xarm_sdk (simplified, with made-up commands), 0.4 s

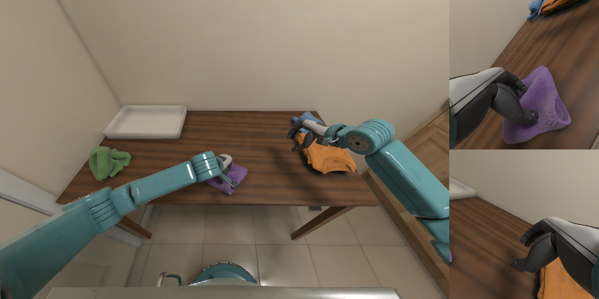R 537 -254 953, 16 35 -92, 98 0 18, 41, tips 15 19 124, 21 75 125, 4 75 125. L 476 -1 827, 1 -1 -100, -94 34 -2, 48, tips 15 -15 125, 21 -78 125, 4 -78 125. Base. Head 0 49. Camera 149 0 1353, 66 0 -75, 0 -100 0
right.set_servo_cartesian([537.2, -254.5, 952.6, 169.3, -19.9, 93.8])
right.set_gripper_position(367)
right.move_thumb(14.9, 18.5, 124.1)
right.move_index(21.0, 74.7, 125.0)
right.move_middle(3.9, 75.3, 125.1)
left.set_servo_cartesian([475.8, -1.2, 827.1, -179.0, -0.3, -110.1])
left.set_gripper_position(425)
left.move_thumb(15.4, -15.3, 124.7)
left.move_index(21.1, -78.3, 125.5)
left.move_middle(4.4, -78.1, 125.1)
base.move(0.0, 0.0, 0.0)
head.move(0.0, 48.7)

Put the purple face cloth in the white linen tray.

right.set_servo_cartesian([537.6, -254.3, 952.4, 169.3, -19.9, 93.8])
right.set_gripper_position(366)
right.move_thumb(15.0, 18.3, 124.1)
right.move_index(21.0, 74.8, 124.9)
right.move_middle(3.9, 74.8, 125.0)
left.set_servo_cartesian([452.2, -0.7, 824.6, -179.1, -0.3, -125.8])
left.set_gripper_position(418)
left.move_thumb(15.4, -15.3, 123.7)
left.move_index(21.1, -77.1, 125.5)
left.move_middle(4.4, -77.9, 125.1)
base.move(-0.1, 0.0, 0.0)
head.move(0.1, 48.7)
